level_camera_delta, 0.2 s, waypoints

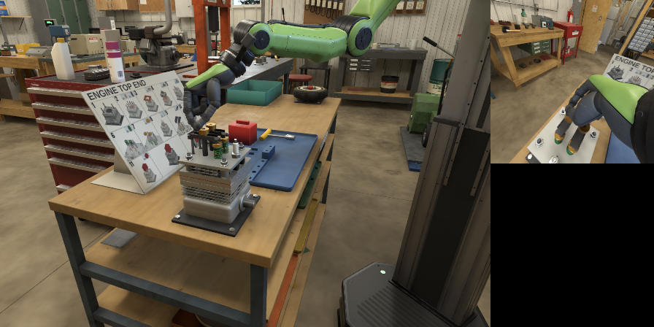R -96 202 636, -4 92 -38, -100 0 9, 0, tips 24 50 118, 21 56 124, 6 45 63, -10 43 56. Base. Camera 1240, 0 42 91, 100 1 0

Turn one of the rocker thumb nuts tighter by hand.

R504502501501500499500t494504499i499482492m500500500r500500500 B500500500
